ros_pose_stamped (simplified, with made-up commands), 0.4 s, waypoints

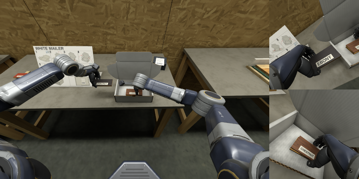R 594 -16 35, 0 -1 -100, 100 -1 0, 67, tips 15 5 125, 21 87 126, 5 87 126, -12 86 122, -28 85 110. L 576 240 146, 0 -11 -99, -100 1 0, 52, tips 15 -13 125, 21 -80 125, 4 -80 125, -12 -80 121, -27 -81 109. Base. Head 0 48. Camera 113 1 590, 67 0 -74, 0 -100 0
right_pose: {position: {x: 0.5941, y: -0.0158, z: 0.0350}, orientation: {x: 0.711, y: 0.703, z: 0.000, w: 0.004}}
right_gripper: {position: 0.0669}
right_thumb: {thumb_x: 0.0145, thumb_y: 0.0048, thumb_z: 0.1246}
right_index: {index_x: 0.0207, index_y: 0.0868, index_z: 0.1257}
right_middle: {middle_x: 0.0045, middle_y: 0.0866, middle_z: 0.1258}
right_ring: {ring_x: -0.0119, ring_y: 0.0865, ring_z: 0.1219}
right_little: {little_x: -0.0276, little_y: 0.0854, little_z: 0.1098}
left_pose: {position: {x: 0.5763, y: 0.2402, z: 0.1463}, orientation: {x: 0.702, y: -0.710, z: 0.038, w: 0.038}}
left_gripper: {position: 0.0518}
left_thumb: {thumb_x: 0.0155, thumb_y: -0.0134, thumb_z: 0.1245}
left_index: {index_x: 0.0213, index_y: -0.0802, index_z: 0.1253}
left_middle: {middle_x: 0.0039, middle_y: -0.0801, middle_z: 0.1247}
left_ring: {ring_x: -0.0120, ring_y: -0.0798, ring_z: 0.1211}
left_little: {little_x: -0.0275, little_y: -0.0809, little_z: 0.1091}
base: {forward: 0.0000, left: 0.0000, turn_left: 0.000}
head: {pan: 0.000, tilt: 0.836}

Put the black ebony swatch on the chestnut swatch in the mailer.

right_pose: {position: {x: 0.5942, y: -0.0155, z: 0.0448}, orientation: {x: 0.711, y: 0.703, z: 0.000, w: 0.004}}
right_gripper: {position: 0.0693}
right_thumb: {thumb_x: 0.0146, thumb_y: 0.0041, thumb_z: 0.1245}
right_index: {index_x: 0.0207, index_y: 0.0888, index_z: 0.1257}
right_middle: {middle_x: 0.0046, middle_y: 0.0889, middle_z: 0.1258}
right_ring: {ring_x: -0.0129, ring_y: 0.0887, ring_z: 0.1219}
right_little: {little_x: -0.0276, little_y: 0.0898, little_z: 0.1086}
left_pose: {position: {x: 0.5763, y: 0.2402, z: 0.1464}, orientation: {x: 0.702, y: -0.710, z: 0.038, w: 0.039}}
left_gripper: {position: 0.0370}
left_thumb: {thumb_x: 0.0160, thumb_y: -0.0334, thumb_z: 0.1213}
left_index: {index_x: 0.0211, index_y: -0.0680, index_z: 0.1243}
left_middle: {middle_x: 0.0041, middle_y: -0.0742, middle_z: 0.1233}
left_ring: {ring_x: -0.0119, ring_y: -0.0776, ring_z: 0.1210}
left_little: {little_x: -0.0274, little_y: -0.0816, little_z: 0.1091}
base: {forward: 0.0000, left: 0.0001, turn_left: 0.000}
